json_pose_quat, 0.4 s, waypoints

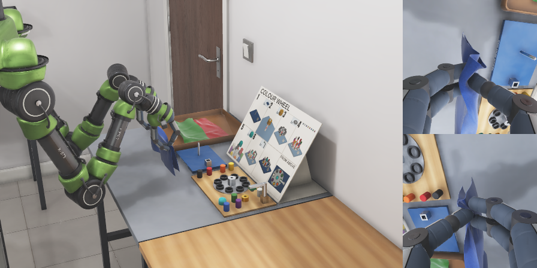R 519 -103 170, 19 0 -98, -98 5 -19, 0, tips 0 -5 142, 12 7 144, -12 7 144. L 519 85 170, 19 0 -98, 98 4 19, 0, tips 0 5 142, 12 -7 145, -12 -6 144. Base. Camera 21 -1769 972, 32 86 -40, 93 -36 -2
{"right": {"position": [0.519, -0.103, 0.170], "rotation": [0.070, -0.685, 0.722, -0.063], "gripper": 0.000, "thumb": [0.000, -0.005, 0.142], "index": [0.012, 0.007, 0.144], "middle": [-0.012, 0.007, 0.144]}, "left": {"position": [0.519, 0.085, 0.170], "rotation": [0.070, 0.691, 0.716, 0.068], "gripper": 0.000, "thumb": [0.000, 0.005, 0.142], "index": [0.012, -0.007, 0.145], "middle": [-0.012, -0.006, 0.144]}, "base": [0.000, 0.000, 0.000]}

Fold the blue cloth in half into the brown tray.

{"right": {"position": [0.518, -0.103, 0.171], "rotation": [0.070, -0.685, 0.722, -0.064], "thumb": [0.000, 0.006, 0.136], "index": [0.012, -0.002, 0.141], "middle": [-0.012, -0.002, 0.140]}, "left": {"thumb": [0.000, -0.011, 0.133], "index": [0.012, 0.007, 0.138], "middle": [-0.012, 0.007, 0.137]}, "base": [0.000, 0.124, 0.000]}
